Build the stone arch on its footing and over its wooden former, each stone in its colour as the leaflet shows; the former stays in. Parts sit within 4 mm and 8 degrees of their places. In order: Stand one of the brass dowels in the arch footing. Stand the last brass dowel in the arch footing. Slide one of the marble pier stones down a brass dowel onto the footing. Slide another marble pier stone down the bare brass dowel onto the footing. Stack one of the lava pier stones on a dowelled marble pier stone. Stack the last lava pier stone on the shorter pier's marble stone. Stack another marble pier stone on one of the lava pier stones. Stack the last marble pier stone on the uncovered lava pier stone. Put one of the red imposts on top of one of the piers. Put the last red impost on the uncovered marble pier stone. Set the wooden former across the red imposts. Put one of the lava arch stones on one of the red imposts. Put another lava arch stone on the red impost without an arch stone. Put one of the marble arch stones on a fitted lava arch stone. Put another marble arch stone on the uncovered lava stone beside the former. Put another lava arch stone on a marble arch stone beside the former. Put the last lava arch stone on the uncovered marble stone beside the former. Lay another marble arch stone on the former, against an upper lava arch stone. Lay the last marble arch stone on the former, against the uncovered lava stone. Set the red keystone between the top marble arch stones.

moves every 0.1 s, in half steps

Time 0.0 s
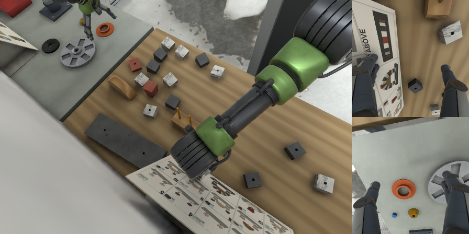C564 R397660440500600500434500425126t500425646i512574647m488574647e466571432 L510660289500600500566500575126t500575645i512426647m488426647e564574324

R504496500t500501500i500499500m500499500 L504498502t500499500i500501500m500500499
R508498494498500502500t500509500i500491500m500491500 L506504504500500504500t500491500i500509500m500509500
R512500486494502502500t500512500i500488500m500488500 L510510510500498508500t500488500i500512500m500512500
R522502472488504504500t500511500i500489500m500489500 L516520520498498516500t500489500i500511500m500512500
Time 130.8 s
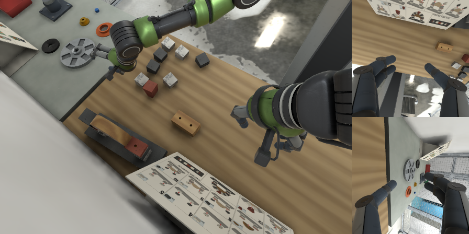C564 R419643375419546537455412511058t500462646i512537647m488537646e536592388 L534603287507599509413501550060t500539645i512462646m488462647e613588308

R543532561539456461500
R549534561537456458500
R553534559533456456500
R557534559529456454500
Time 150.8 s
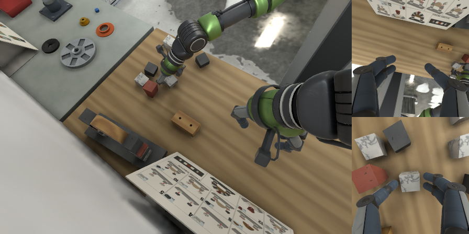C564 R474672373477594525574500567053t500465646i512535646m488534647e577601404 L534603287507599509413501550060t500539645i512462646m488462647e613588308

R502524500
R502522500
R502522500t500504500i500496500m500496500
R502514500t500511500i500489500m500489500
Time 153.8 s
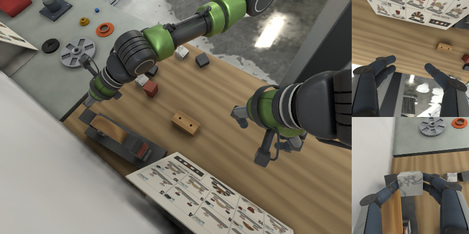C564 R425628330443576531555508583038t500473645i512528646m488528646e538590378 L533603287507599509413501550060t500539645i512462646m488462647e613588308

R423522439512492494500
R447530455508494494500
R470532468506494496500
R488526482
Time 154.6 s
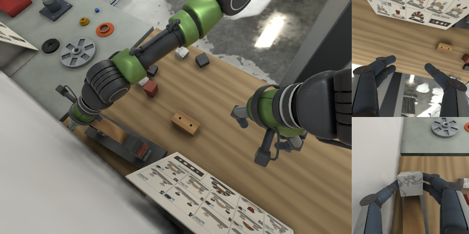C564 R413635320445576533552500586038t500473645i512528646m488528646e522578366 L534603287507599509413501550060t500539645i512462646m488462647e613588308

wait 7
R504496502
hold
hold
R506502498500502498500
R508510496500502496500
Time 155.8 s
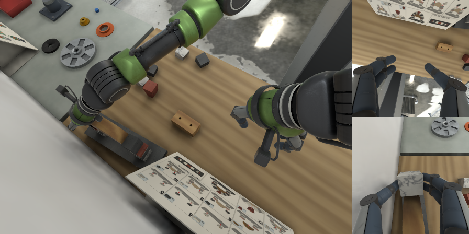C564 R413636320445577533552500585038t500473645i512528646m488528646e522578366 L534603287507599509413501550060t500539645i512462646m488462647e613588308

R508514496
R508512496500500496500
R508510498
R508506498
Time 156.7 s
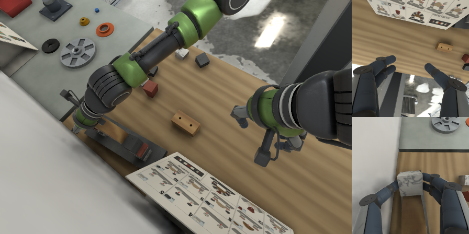C564 R414639319447578533552499585040t500472645i512529646m488529647e521576365 L534603287507599509413501550060t500539645i512462646m488462647e613588308

Rt500497500i500503500m500503500
Rt500497500i500504500m500504500
Rt500492500i500507500m500507500
Ri500505500m500505500
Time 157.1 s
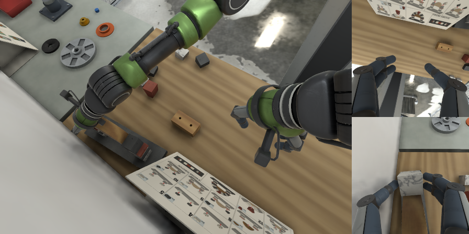C564 R414639319447578533552499585052t500466645i512535646m488535647e521576365 L534603287507599509413501550060t500539645i512462646m488462647e613588308

hold
hold
Rm500501500
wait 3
R512470496
R520446494504498500500
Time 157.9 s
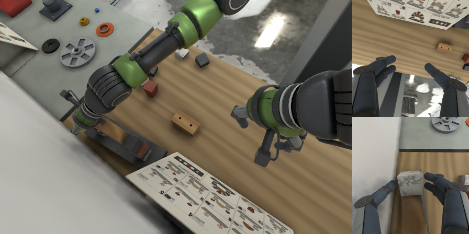C564 R414639318447578534552499585057t500462645i512536646m488537647e522577365 L534603287507599509413501550060t500539645i512462646m488462647e613588308

R536428504518488502500
R546426519534478504500
R552440537546468505500
R551458551554462503500
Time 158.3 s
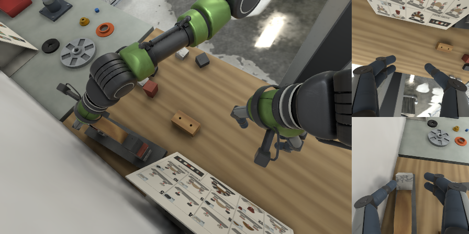C564 R420627321442571539543486589057t500462645i512536646m488537647e529583368 L534603287507599509413501550060t500539645i512462646m488462647e613588308

R549480563558458501500
R543494573558458499500
R541508581558458495500
R539516587558460493500
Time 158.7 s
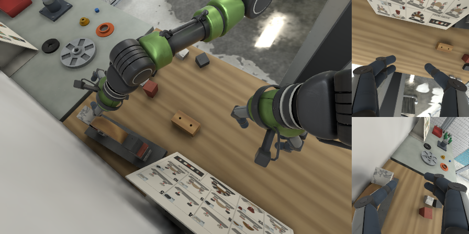C564 R427625332431557545521456588057t500462645i512536646m488537647e538590376 L534603287507599509413501550060t500539645i512462646m488462647e613588308

R537524592558458491500
R535530594556458489500
R533532596556458485500
R533534596554458483500
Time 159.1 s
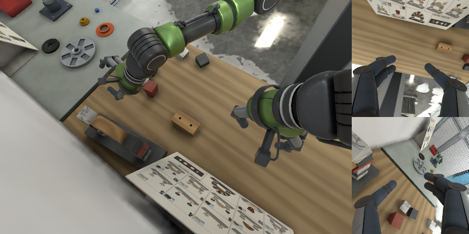C564 R433629348423547544497429570057t500462645i512536646m488537647e547596385 L534603287507599509413501550060t500539645i512462646m488462647e613588308

R533534596552458479500
R533534594550456477500
R533534592550456475500
R533534590548454473500
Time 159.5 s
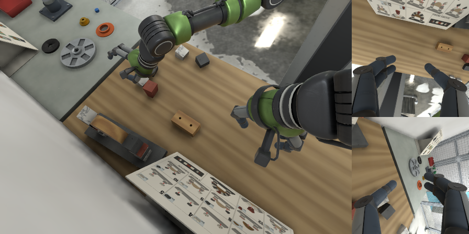C564 R438635364418545537472414542057t500462645i512536646m488537647e555599393 L534603287507599509413501550060t500539645i512462646m488462647e613588308

R533534590546454469500
R533532588542454467500
R533532586540454465500
R535534586538454464500
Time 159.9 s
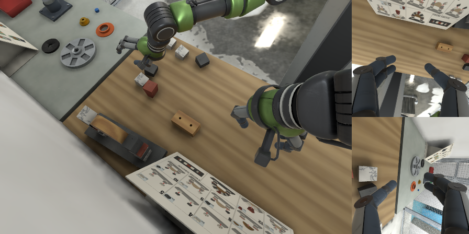C564 R443642379418552526449415509057t500462645i512536646m488537647e560600397 L534603287507599509413501550060t500539645i512462646m488462647e613588308

R535532584535452460500
R539534581531452458500
R539532581527452456500
R541532579525454454500
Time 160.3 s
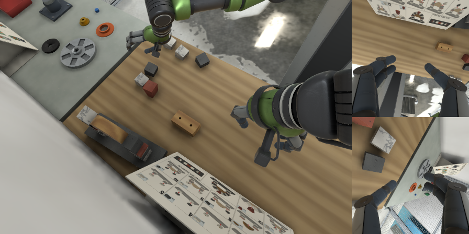C564 R449648393427566515432430477057t500462645i512536646m488537647e563600400 L534603287507599509413501550060t500539645i512462646m488462647e613588308

R541530579523454452500
R543530577521454452500
R545528575517454450500
R547528573515454448500
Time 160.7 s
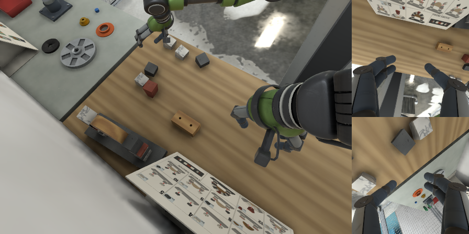C564 R456654406445583506426455449057t500462645i512536646m488537647e560600401 L534603287507599509413501550060t500539645i512462646m488462647e613588308

R549526571511456446500
R549526567511456444500
R551526563507458444500
R551526559505460444500
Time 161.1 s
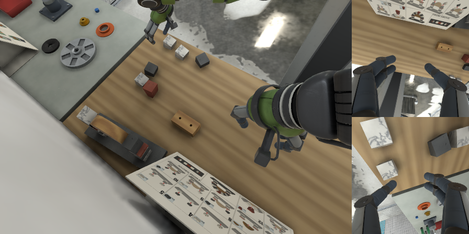C564 R465659417473596501433482428057t500462645i512536646m488537647e554599403 L534603287507599509413501550060t500539645i512462646m488462647e613588308

R545530549503468452500
R534532538504474462500
R524528524502484476500
R514516512
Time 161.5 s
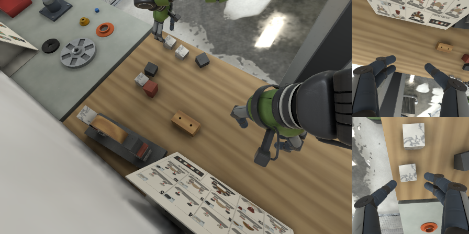C564 R471665424497600500443498418057t500462645i512536646m488537647e549598404 L533603287507599509413501550060t500539645i512462646m488462647e613588308

R508506506500496494500
hold
hold
hold
hold
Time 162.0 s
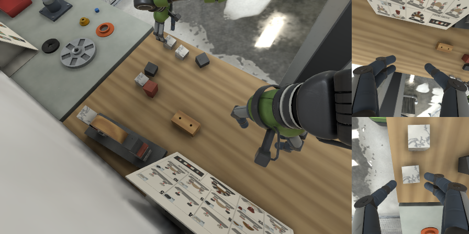C564 R472666425500600500445500417057t500462645i512536646m488537647e548597404 L534603287507599509413501550060t500539645i512462646m488462647e613588308

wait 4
R502500498
hold
hold
hold
R502518500
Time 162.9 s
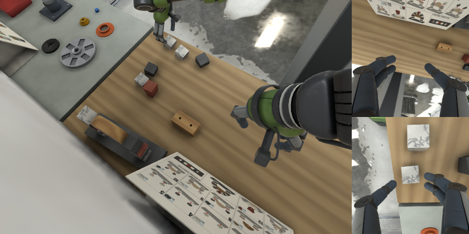C564 R472666425500600500445500417057t500462645i512536646m488537647e548597404 L534603287507599509413501550060t500539645i512462646m488462647e613588308

R502538498
R502552498
R502550498t500504500i500496500m500496500
R502542500t500512500i500488500m500488500
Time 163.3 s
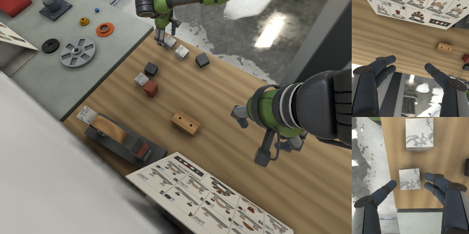C564 R472673425500600500445500417056t500463645i512536646m488536647e546597404 L534603287507599509413501550060t500539645i512462646m488462647e613588308

R504530500m500488500
R504516500t500503500i500498500m500497500
R504506500t500508498i500495499m500495499
Rt500517495i500488497m500488497
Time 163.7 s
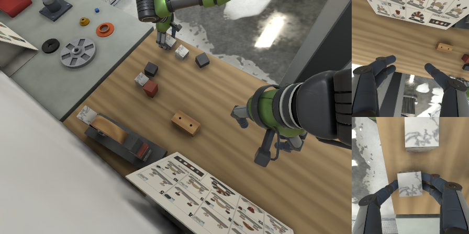C564 R472677425500600500445500417041t500470645i512529646m488529647e545597404 L534603287507599509413501550060t500539645i512462646m488462647e613588308

Rt500521493i500484495m500484495
R502500500
Rt500521493i500482495m500482495
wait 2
R500474492500506506500
R498452480498514510500
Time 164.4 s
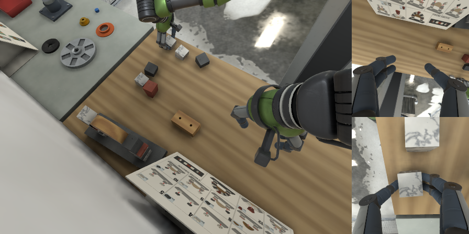C564 R472677424500600500444499417038t500472644i512528646m488528646e545597404 L534603287507599509413501550060t500539645i512462646m488462647e613588308

R493438458494530520500
R491442438488544528500
R487450424486556534500
R485458416484560536500
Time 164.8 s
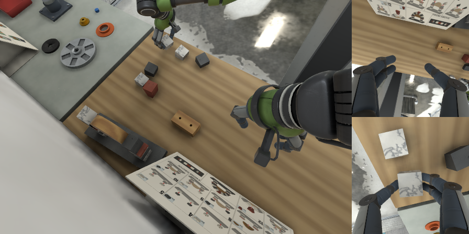C564 R469668415484599497428487432038t500472644i512528646m488528646e551598403 L534603287507599509413501550060t500539645i512462646m488462647e613588308

R483462412482562534500
R481464410482562534500
R481462408480564530500
R481462404480566528500
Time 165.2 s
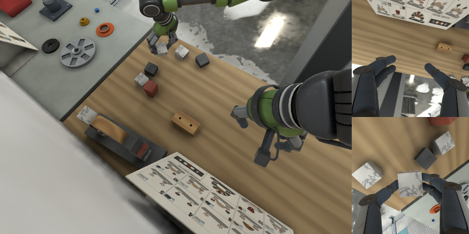C564 R465662400464593498414465464038t500472644i512528646m488528646e557599401 L534603287507599509413501550060t500539645i512462646m488462647e613588308

R481458402480566524500
R481458402478568522500
R479454400478568518500
R479454400476568514500
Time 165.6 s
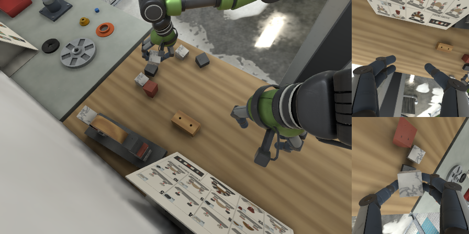C564 R461655384452587505413452504038t500472644i512528646m488528646e558600399 L534603287507599509413501550060t500539645i512462646m488462647e613588308

R479450398476568510500
R481450398476570506500
R481448396476570502500
R485450396476570498500
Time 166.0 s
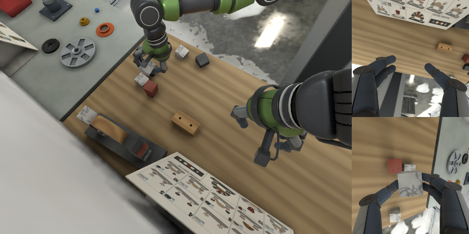C564 R457647367452586513425451544038t500472644i512528646m488528646e553598395 L533603287507599509413501550060t500539645i512462646m488462647e613588308

R485450396476568494500
R487450396476568492500
R487448394476568488500
R489448394476568484500
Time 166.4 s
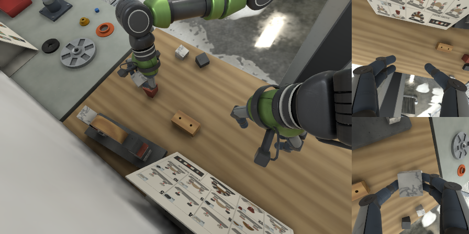C564 R454639349462590519448462576038t500472644i512528646m488528646e544595389 L534603287507599509413501550060t500539645i512462646m488462647e613588308

R491448396476566482500
R493448398476566478500
R493452398476564476500
R493454398476564472500
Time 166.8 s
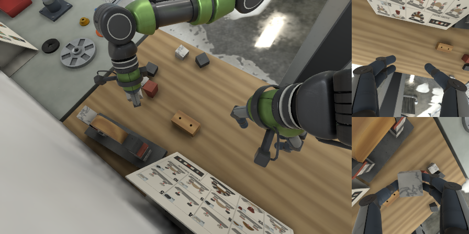C564 R453631331481597518478478595038t500472644i512528646m488528646e534589380 L533603287507599509413501550060t500539645i512462646m488462647e613588308

R495464402476562470500
R495472404476562468500
R495486406478560466500
R493498410476560464500
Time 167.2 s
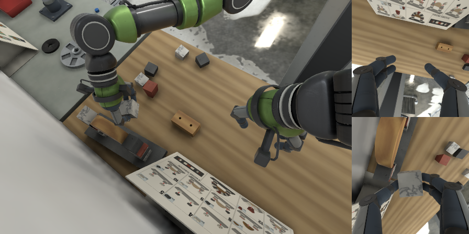C564 R451627314504600507511492599038t500472644i512528646m488528646e525582373 L534603287507599509413501550060t500539645i512462646m488462647e613588308

R493514414476560464500
R493528424478558466500
R491538442482548472500
R492540462486536478500
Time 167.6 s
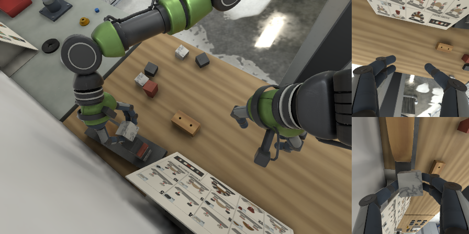C564 R450631300525596490542499591038t500472644i512528646m488528646e518575368 L533603287507599509413501550060t500539645i512462646m488462647e613588308

R494530480490522488500
R498518492494512494500
R500506498
hold
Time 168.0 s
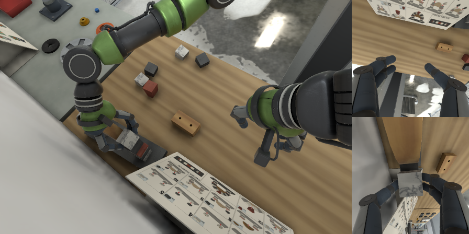C564 R449635297529594483551500586038t500472644i512528646m488528646e516573367 L533603287507599509413501550060t500539645i512462646m488462647e613588308

hold
hold
hold
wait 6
R500504504
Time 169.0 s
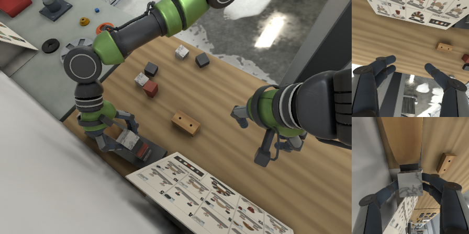C564 R449635297529594483551500586038t500472644i512528646m488528646e516573367 L534603287507599509413501550060t500539645i512462646m488462647e613588308

R496510508500500498500
R494512508
R496510506
R498508504
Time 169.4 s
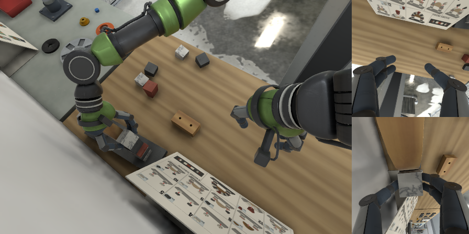C564 R447638299530594483551499586038t500472644i512528646m488528646e514572367 L533603287507599509413501550060t500539645i512462646m488462647e613588308

R500504502
R502502502
Rt500516496i500486497m500486497
Rt500505499i500495499m500495499
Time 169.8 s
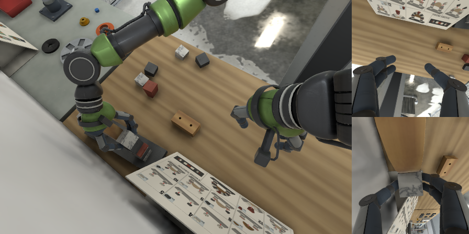C564 R447639299530594483551499586039t500472645i512528646m488528647e513571367 L534603287507599509413501550060t500539645i512462646m488462647e613588308

Rt500499500i500501500m500501500
Rt500498500i500502500m500502500
Rt500497500i500503500m500503500
Rt500496500i500504500m500504500
Rt500493500i500506500m500507500
Rt500494501
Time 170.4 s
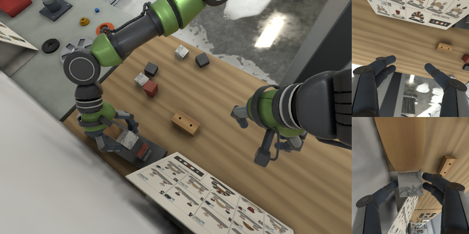C564 R447639299530594483551499586052t500465645i512534646m488534647e513571367 L534603287507599509413501550060t500539645i512462646m488462647e613588308

Ri500504500
hold
Rt500499500
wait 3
R500470504
R494444508500498502500
